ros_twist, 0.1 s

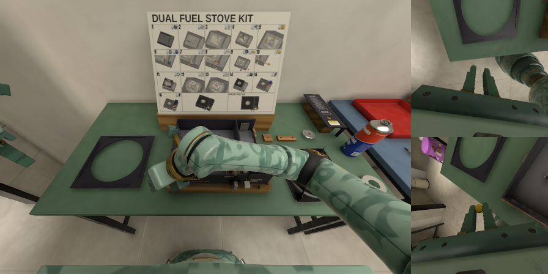R 317 134 164, 7 62 -78, 63 -63 -45, 15. L 330 427 254, -1 0 -100, -34 -94 1, 16. Base. Head 0 50. Camera 152 0 546, 64 0 -76, 0 -100 0

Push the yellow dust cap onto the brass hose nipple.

right_twist: {linear: {x: 0.033, y: -0.271, z: -0.003}, angular: {x: 0.23, y: 0.79, z: -0.71}}
right_gripper: {position: 0.000}
left_twist: {linear: {x: 0.000, y: 0.000, z: 0.000}, angular: {x: 0.00, y: 0.00, z: 0.00}}
left_gripper: {position: 0.016}
cmd_vel: {linear: {x: 0.000, y: 0.000}, angular: {z: 0.00}}
head: {pan: 0.00, tilt: 0.00}
